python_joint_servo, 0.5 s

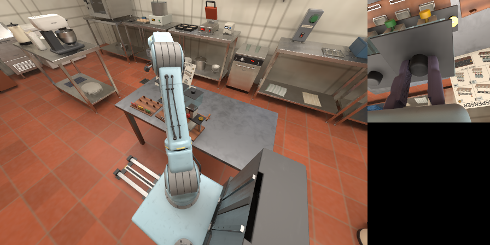R joints 50 38 6 67 -30 90 28, 475 -433 366, 0 0 -100, 99 -14 0, 24. Torso joints 534. Base. Camera -19 118 777, 34 -55 -76, -85 -52 0
arm.servo_j([0.866, 0.655, 0.110, 1.177, -0.531, 1.566, 0.493])
arm.gripper.move(0.024)
torso.move(0.534)
base.move(0.000, 0.000, 0.000)

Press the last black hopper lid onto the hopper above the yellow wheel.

arm.servo_j([0.880, 0.701, 0.100, 1.093, -0.548, 1.614, 0.446])
arm.gripper.move(0.000)
